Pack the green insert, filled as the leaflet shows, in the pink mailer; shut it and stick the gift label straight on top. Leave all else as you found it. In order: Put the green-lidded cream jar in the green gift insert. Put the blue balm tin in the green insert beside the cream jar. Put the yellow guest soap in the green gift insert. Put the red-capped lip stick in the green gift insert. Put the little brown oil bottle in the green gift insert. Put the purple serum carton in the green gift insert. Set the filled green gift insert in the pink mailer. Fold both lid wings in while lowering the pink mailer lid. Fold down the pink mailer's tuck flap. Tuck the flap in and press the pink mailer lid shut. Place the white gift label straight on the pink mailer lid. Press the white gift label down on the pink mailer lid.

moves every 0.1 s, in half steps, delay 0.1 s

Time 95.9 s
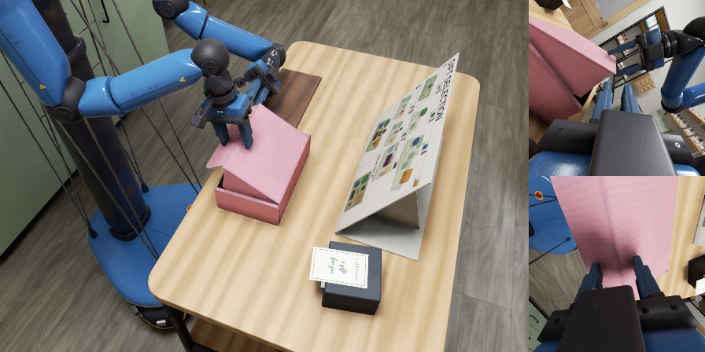C551 R479685426516599494592483465051e392648425 L487684463476492403440423521018e433648524

L556476502518494468500
L570478475525492457500
L572486459529494452500
L566496451529498450500
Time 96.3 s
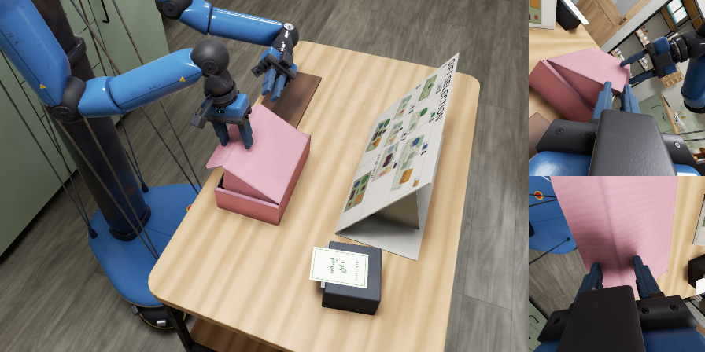C551 R479685426516599494592483465051e392648425 L500680462481513403421439508018e435648524

L557508442531502451500
L548518435535504452500
L538526428536508454500
L533530424536512456500
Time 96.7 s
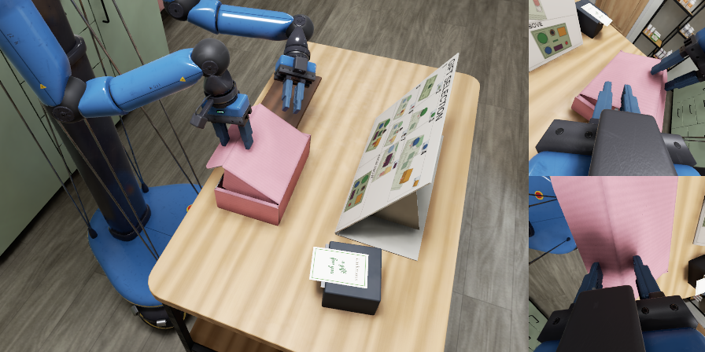C551 R479685426516599494592483465051e392648425 L512682448489542410404472499018e441647520

L530532425537518459500
L529532429539522459500
L528530433538526463500
L527530437537528467500
